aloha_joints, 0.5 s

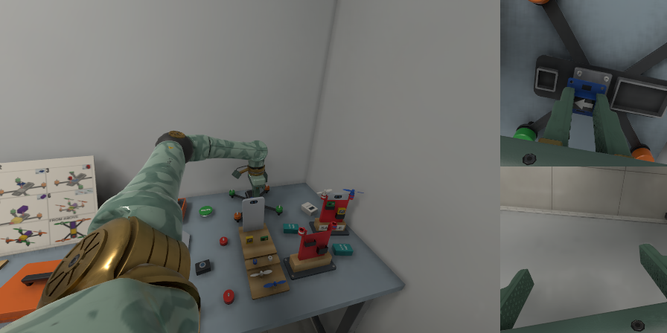R joints 149 81 -133 125 -117 107 -173, 398 -379 137, 0 0 -100, 0 100 0, 110. L joints -46 105 41 78 127 -88 6, 473 574 63, 0 0 -100, 30 95 0, 21. Torso joints 234. Base. Head 60 26. Camera 158 79 499, 45 78 -44, 86 -50 0
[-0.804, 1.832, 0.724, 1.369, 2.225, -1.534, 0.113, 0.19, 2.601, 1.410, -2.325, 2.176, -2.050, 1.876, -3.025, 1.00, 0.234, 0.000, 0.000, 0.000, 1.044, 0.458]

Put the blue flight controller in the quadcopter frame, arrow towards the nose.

[-0.832, 1.840, 0.718, 1.363, 2.217, -1.493, 0.100, 0.00, 2.597, 1.410, -2.325, 2.175, -2.051, 1.874, -3.024, 1.00, 0.234, 0.000, 0.000, 0.000, 1.043, 0.458]
